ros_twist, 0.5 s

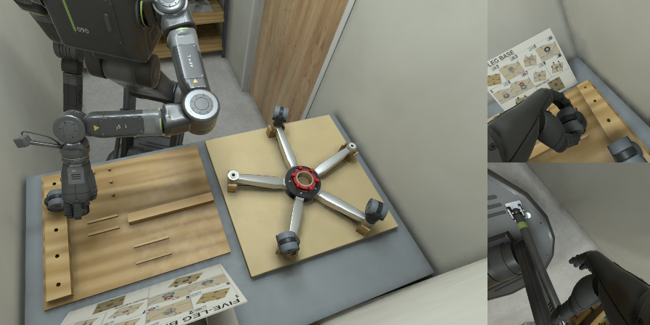R -41 -211 488, -65 53 -54, 3 -69 -72, 96, tips 15 -12 123, 21 106 124, 4 106 125, -12 107 122, -28 104 102. L 540 99 984, 9 -23 -97, -88 -48 3, 44, tips 15 -17 124, 24 -76 125, 6 -76 125, -10 -41 57, -21 -40 52. Base. Camera 817 523 1776, -55 -1 -84, -18 98 11

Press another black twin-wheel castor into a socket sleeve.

right_twist: {linear: {x: 0.000, y: 0.001, z: 0.000}, angular: {x: 0.00, y: 0.00, z: 0.00}}
right_gripper: {position: 0.096}
right_thumb: {thumb_x: 0.000, thumb_y: 0.000, thumb_z: 0.000}
right_index: {index_x: 0.000, index_y: 0.000, index_z: 0.000}
right_middle: {middle_x: 0.000, middle_y: 0.000, middle_z: 0.000}
right_ring: {ring_x: 0.000, ring_y: 0.000, ring_z: 0.000}
right_little: {little_x: 0.000, little_y: 0.000, little_z: 0.000}
left_twist: {linear: {x: -0.129, y: 0.239, z: 0.029}, angular: {x: -0.05, y: 0.11, z: -0.02}}
left_gripper: {position: 0.029}
left_thumb: {thumb_x: 0.000, thumb_y: 0.000, thumb_z: 0.000}
left_index: {index_x: 0.000, index_y: 0.000, index_z: 0.000}
left_middle: {middle_x: 0.000, middle_y: 0.000, middle_z: 0.000}
left_ring: {ring_x: -0.002, ring_y: -0.001, ring_z: -0.001}
left_little: {little_x: -0.001, little_y: -0.002, little_z: -0.002}
cmd_vel: {linear: {x: 0.000, y: 0.000}, angular: {z: 0.000}}
